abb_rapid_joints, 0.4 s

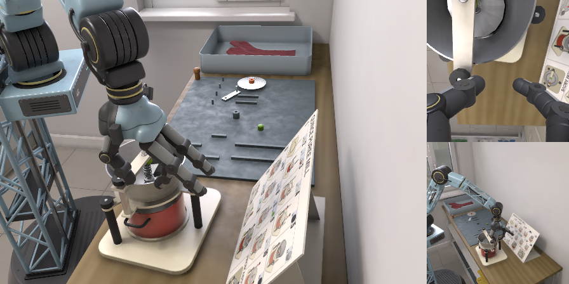R joints 60 28 1 100 -1 52 -38, 397 -567 241, -1 0 -100, 93 -36 -1, 39, tips 0 -30 175, 30 125 157, 0 32 178, -30 124 157. Torso joints 484. Base. Camera 493 -1171 711, 6 83 -56, 99 -12 -7
MoveAbsJ [59.8,27.6,0.8,100.2,-0.8,52.4,-37.5], vmax, fine, tool0;
g_MoveTo 38.9;
Set_thumb [0.0,-30.3,175.3];
Set_index [30.3,124.7,156.9];
Set_middle [0.0,31.9,178.4];
Set_ring [-30.3,124.5,157.0];
Set_torso [484.3];
Set_base [0.0,0.0,0.0];

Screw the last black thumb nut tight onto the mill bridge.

MoveAbsJ [62.5,25.6,0.4,103.6,-0.6,50.8,-41.1], vmax, fine, tool0;
g_MoveTo 41.5;
Set_thumb [0.0,-33.9,176.0];
Set_index [30.3,124.9,157.3];
Set_middle [0.0,31.8,178.5];
Set_ring [-30.3,123.7,157.9];
Set_base [-0.1,0.0,-0.1];
